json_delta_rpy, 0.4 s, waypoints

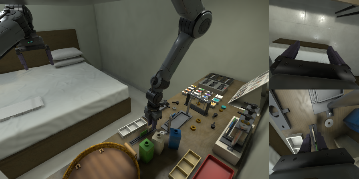R 117 -405 849, 0 0 -100, -100 5 0, 24. L 505 -1 1217, 0 0 -100, 0 100 0, 94. Base. Camera -247 21 1423, 67 -54 -51, -64 -77 -1

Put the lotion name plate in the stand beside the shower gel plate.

{"right": {"position": {"x": -0.3, "y": -0.4, "z": -15.3}, "rotation": {"roll": -0.1, "pitch": 0.0, "yaw": 0.0}}, "base": {"forward": 0.1, "left": 0.1, "turn_left": 0.0}}
